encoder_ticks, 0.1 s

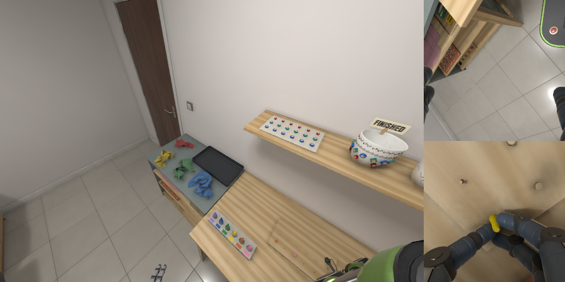R joints 76 19 44 -1 -98 -1, 175 -611 815, 2 -9 -100, 26 -96 10, 0, tips 0 -7 145, 12 11 147, -12 3 145. L joints -6 -56 137 0 -92 1, 166 211 1012, 48 -4 -88, -87 8 -48, 126, tips 0 75 145, 12 -74 147, -12 -74 147. Torso joints 829. Base. Camera 115 -5 1845, 76 -3 -65, -4 -100 0
2914,2268,2553,2038,930,2033,0,0,-7,145,12,11,147,-12,3,145,1979,1407,3611,2051,998,2057,126,0,75,145,12,-74,147,-12,-74,147,829,0,0,2048

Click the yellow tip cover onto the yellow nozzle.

2909,2237,2632,2041,883,2037,0,0,-1,142,12,3,144,-12,2,145,1982,1407,3611,2051,998,2055,126,0,75,145,12,-74,147,-12,-74,147,829,0,0,2048
